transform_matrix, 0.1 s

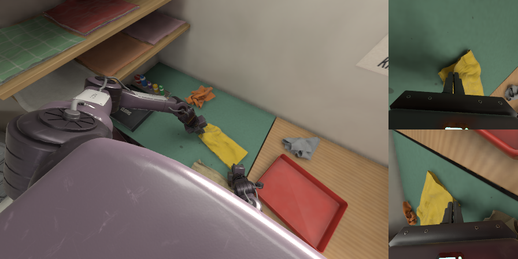R 423 8 26, 56 32 -77, -66 -39 -64, 2. L 504 258 52, 32 -27 -91, 70 -58 42, 2. Base. Head 35 59. Camera 110 40 833, 42 29 -86, 57 -82 0
right matrix: 0.505 -0.660 0.556 0.423 -0.863 -0.389 0.322 0.008 0.004 -0.643 -0.766 0.026; gripper: 0.002
left matrix: 0.639 0.701 0.318 0.504 0.769 -0.577 -0.274 0.258 -0.009 0.420 -0.908 0.052; gripper: 0.002
base: 0.000 0.000 0.000
head: 0.608 1.037

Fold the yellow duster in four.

right matrix: 0.504 -0.660 0.556 0.423 -0.863 -0.388 0.322 0.007 0.003 -0.643 -0.766 0.026; gripper: 0.003
left matrix: 0.685 0.634 0.359 0.497 0.729 -0.593 -0.343 0.260 -0.005 0.497 -0.868 0.047; gripper: 0.004
